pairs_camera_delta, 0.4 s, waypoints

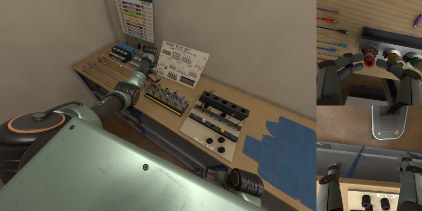R 307 394 567, 0 54 84, -91 -35 23, 126, tips 0 -75 146, 12 74 147, -12 74 147. L -48 -189 827, -3 54 84, 89 40 -23, 25, tips 0 23 130, 12 -19 130, -12 -19 131. Base. Head 24 57. Camera 737, 0 -55 -84

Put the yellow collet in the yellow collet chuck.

R: position x=+0 y=+0 z=+0 thumb thumb_x=+0 thumb_y=+0 thumb_z=+0 index index_x=+0 index_y=+0 index_z=+0 middle middle_x=+0 middle_y=+0 middle_z=+0 | L: position x=+0 y=-2 z=-2 grip=+4 thumb thumb_x=+0 thumb_y=+1 thumb_z=+0 index index_x=+0 index_y=-3 index_z=+0 middle middle_x=+0 middle_y=-2 middle_z=+0 | base forward=+0 left=+0 turn_left=+0.0 | head pan=-0.1 tilt=+0.0
